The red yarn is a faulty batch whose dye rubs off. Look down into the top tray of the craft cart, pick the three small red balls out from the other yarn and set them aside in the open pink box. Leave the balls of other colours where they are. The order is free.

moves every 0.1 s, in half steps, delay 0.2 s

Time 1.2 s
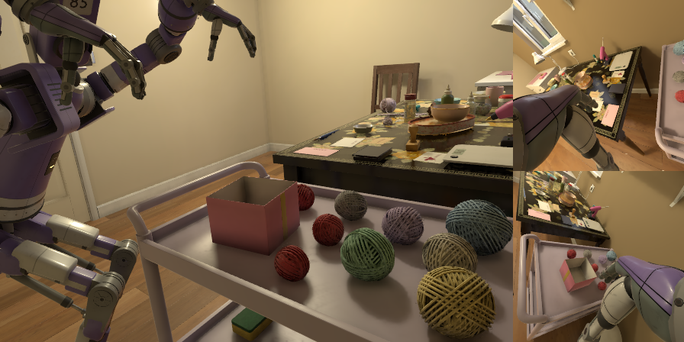C517 R438506395500600500600500510096t515488623i521606624m504606625r487607622e364509374 L484492510500600500400500490096t515512623i521394624m504394625r487393622e424478566

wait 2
Ri501500500r500489501
Ri502500500m501500500r500458494
Ri502500500m502500500r502437467
Rm502500500r503451448
Rr502479458
Rr501497480
Rr500499493
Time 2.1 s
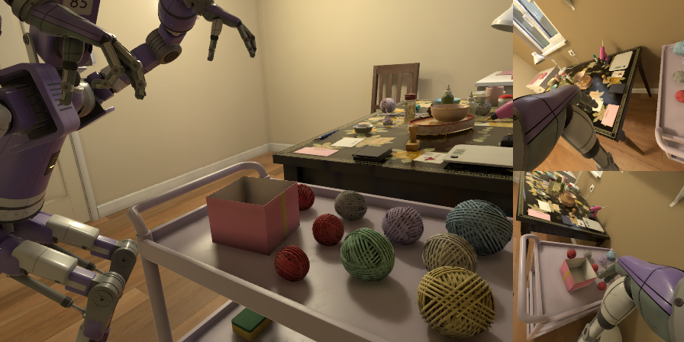C517 R438506395500600500600500510096t515488623i523605624m506606625r490540580e364509374 L484492510500600500400500490096t515512623i521394624m504394625r487393622e424478566

Ri500498501r500500495
R516510495500502500500t500506501i500491501m500494500
R540524488500504500500t500511501i500486501m500488500
R566540481500506500500t500512501i501488500m500488500
R585550473500508500500t500506500i501497500m500489500
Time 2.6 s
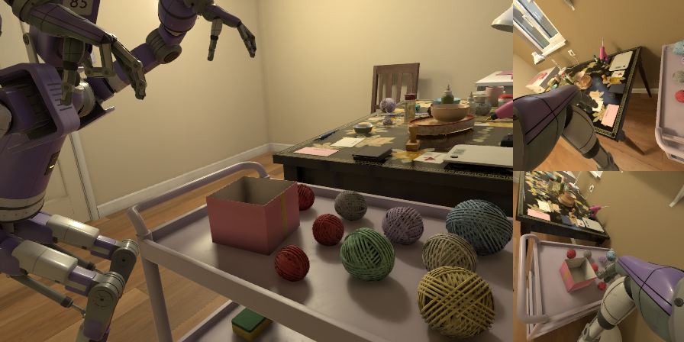C517 R440507394500600500600500509094t515491624i523599626m506603625r490540566e365509374 L483492510500600500400500490096t515512623i521394624m504394625r487393622e424478566

R591556472500510500500t500505500i500498500m500495500
R595558470499510498500t500504500i500498500m500499500
R597558470499512498500t500514501i499492500m500496500r500501498
R596556471499512498500t500503500i500499500m500498500r500501500
R596558471499512498500t500498500m500499500
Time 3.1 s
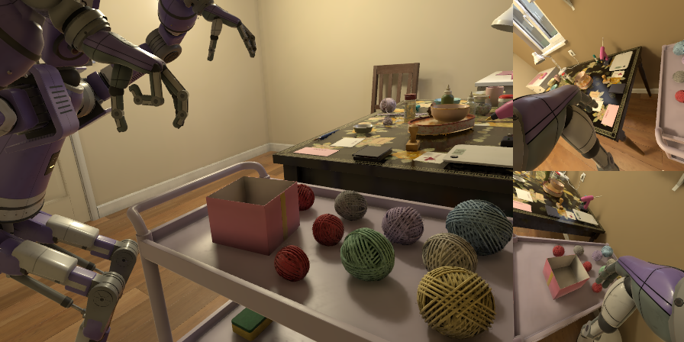C517 R462520387499600500600501501072t515503624i524589626m506591625r490540566e376508375 L484492510500600500400500490096t515512623i521394624m504394625r487393622e424478566

R596558471499512498500r500499501
R597560470499514498500
R596560471499514498500t500499500
R594562472499512498500
R591566472499512498500
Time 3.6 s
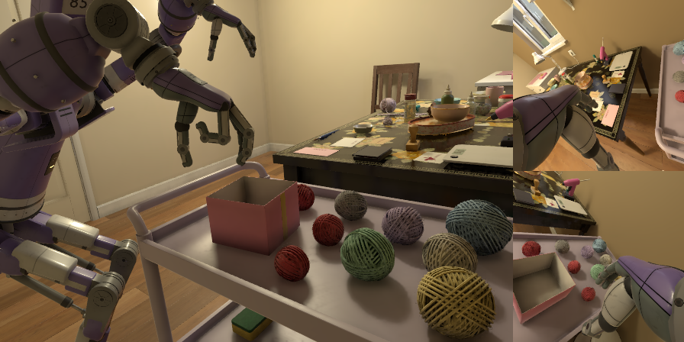C517 R486535379499600501599501490070t515504625i524589626m506589625r490540566e394509380 L484492510500600500400500490096t515512623i521394624m504394625r487393622e424478566

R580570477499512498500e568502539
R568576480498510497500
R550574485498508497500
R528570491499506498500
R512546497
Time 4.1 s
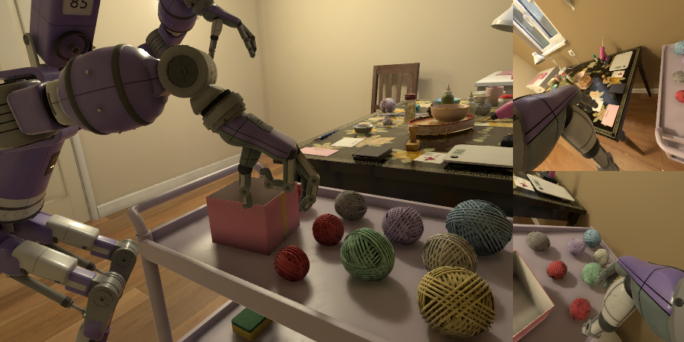C517 R507553373499600500598501481070t515504625i524589626m506589625r490540566e411511389 L484492510500600500400500490096t515512623i521394624m504394625r487393622e424478565

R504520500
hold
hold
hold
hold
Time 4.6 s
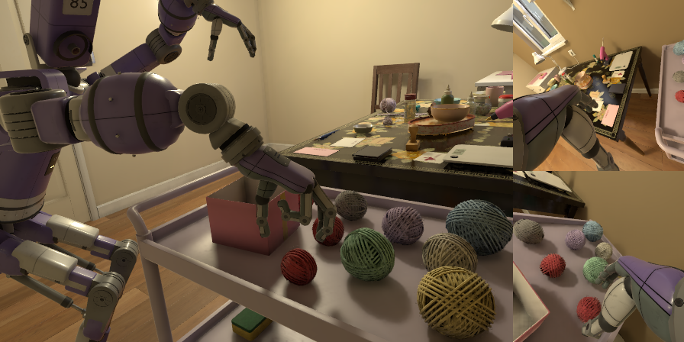C517 R509561372500600500598500479070t515504625i524589626m506589625r490540566e412513390 L484492510500600500400500490096t515512623i521394624m504394625r487393622e424478565

R510498486500512496500i500501500m500501500
R521498470497524492500
R525498465496530491500
R525498469496530491500
R524498468496530491500
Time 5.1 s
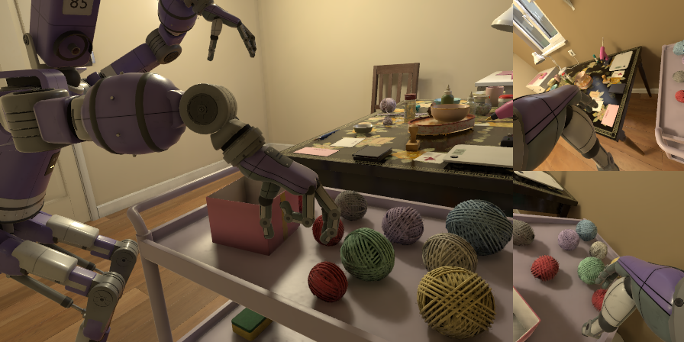C517 R512561368503600499595497468071t515504625i524590626m506590625r490540566e415513393 L484492510500600500400500490096t515512623i521394624m504394625r487393622e424478565

R524500470496526491500
R516500480497516495500
R506500491
hold
hold
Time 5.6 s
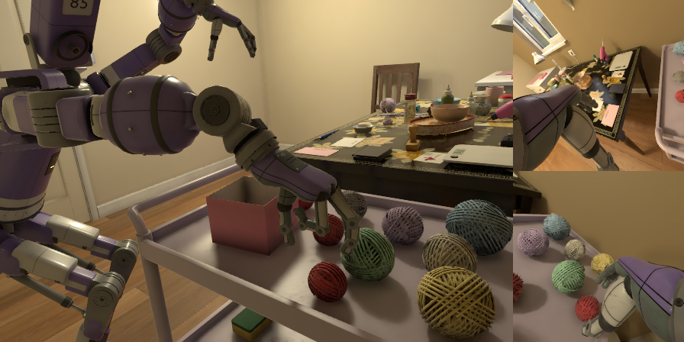C517 R517561361509599495586490450071t515504625i524590626m506590625r490540566e420513397 L484492510500600500400500490096t515512623i521394624m504394625r487393622e424478565

R507512493
R512524485
R511538488
R505544492
R502546496
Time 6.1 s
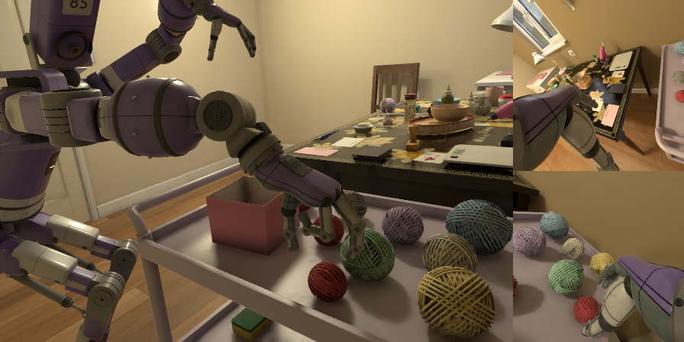C517 R519564359509599495586490450071t515504625i524590626m506590625r490540566e425515403 L484492510500600500400500490096t515512623i521394624m504394625r487393622e424478565

R501546497e530524547
R498538501
R497526502
R497512499e494506494
Re496500493
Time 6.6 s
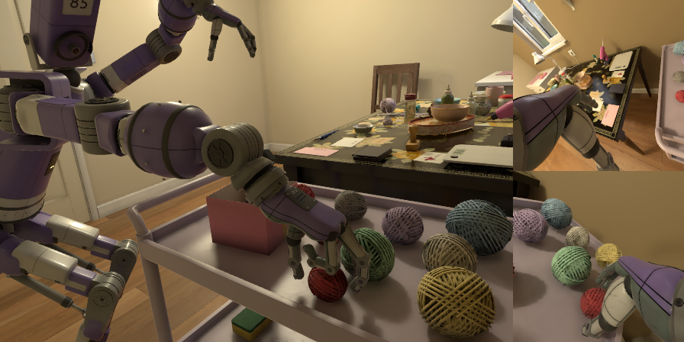C517 R519574359509599495586490450071t515504625i524590626m506590625r490540566e430521410 L484492510500600500400500490096t515512623i521394624m504394625r487393622e424478565

hold
hold
Rt500501500i500498500m500497500
Rt500507500i500493500m500492500
Rt500511500i500489500m500488500
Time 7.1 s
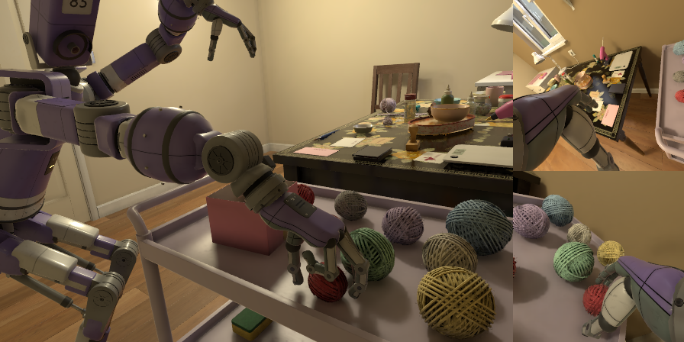C517 R519575359509599495586490450070t515504625i524589626m506589625r490540566e429521410 L484492510500600500400500490096t515512623i521394624m504394625r487393622e424478566

Rt500510500i500489500m500489500
Rt500508500i500495500m500495500
Rt500498500i500499500m500499500
Rt501514498i499494499m500493498r500501499
R501494502t502529493i499486497m500486495r500500497e497500492
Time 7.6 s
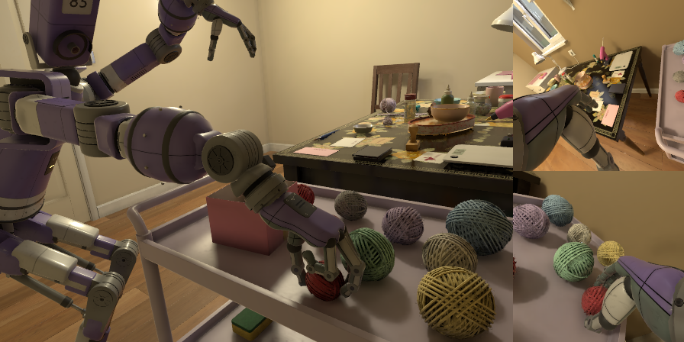C517 R519575359509599495586490450051t515513625i524579626m506578626r490540566e429521410 L484492510500600500400500490096t515512623i521394624m504394625r487393622e424478566

R501470502497492502500t503538489i498481496m500482494e480482470
R499442503491484504500t502531492i499484497m500485496r500500497
R492422513485476507500t502527494m500485497r500500497
R487412528483472506500t501519496i499489498m499489498r500500497
R479420542483470506500t501512498i499493499m499493499r500500497
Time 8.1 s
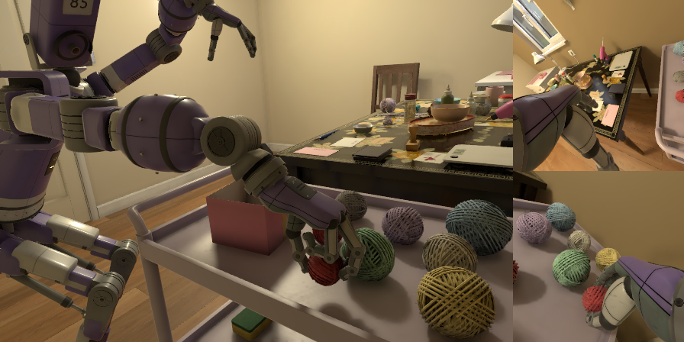C517 R518565360507599490591489459039t515519624i524574625m507574624r490540562e424515401 L484492510500600500400500490096t515512623i521394624m504394625r487393622e424478566

R473436553484468508500t500507499i500496500m499496500r500501497
R469450563482466509500t500504500i500498500m500498500r500501497
R466464569481468508500t500502500i500499500m500499500
R465474575481468508500t500501500i500501500m500501500r500502499
R463482576482468509500t500499500r500501501
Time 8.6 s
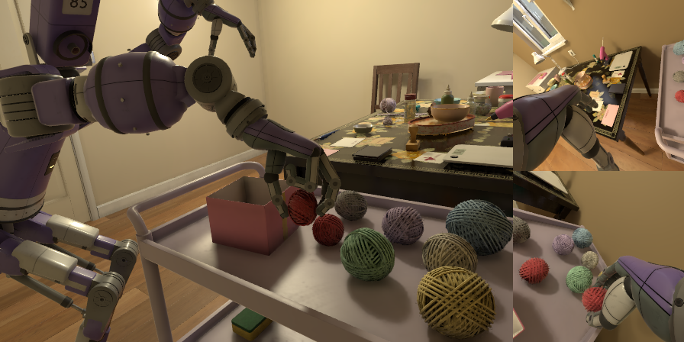C517 R511549373506597475599491487038t515519624i523573625m506572625r490541557e410506389 L484492510500600500400500490096t515512623i521394624m504394625r487393622e424478565

R462488574482468509500r500500503e475498483
R462492577482466509500t500501500i500497500m500497500r500499504e477504486
R460496581482466509500
R459500584484468508500i500498500r500499503
R457502585484470508500m500499500
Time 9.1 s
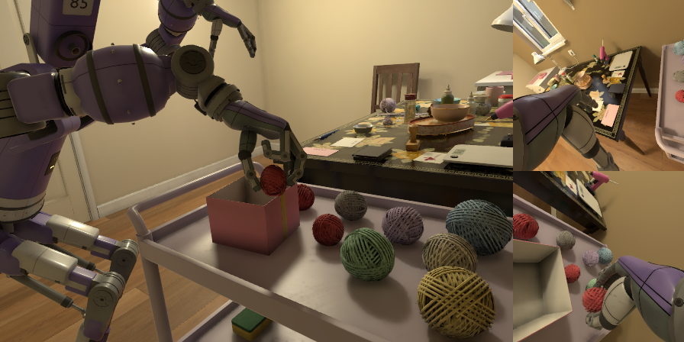C517 R502546392508592461599498517040t515517624i523572625m506572625r490541561e403506385 L483492510500600500400500491096t515512623i521394624m504394625r487393622e424478565

R460502581484472508500t500502500r500499502
R465502571488476508500
R472500556492482505500r500500501
R485500531t501502500r500500501
R493502512
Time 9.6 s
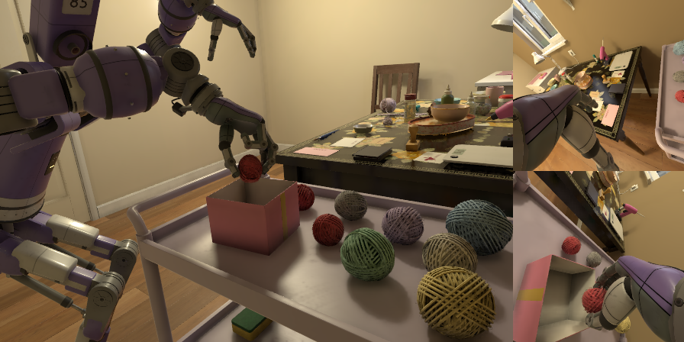C517 R493546411513587452592507539040t515517624i523572625m506572625r490540563e402504384 L484492510500600500400500490096t515512623i521394624m504394625r487393622e424478566

hold
Rt500502500
R502504499
R503528493r500500501
R505558485
R509582477e499528498
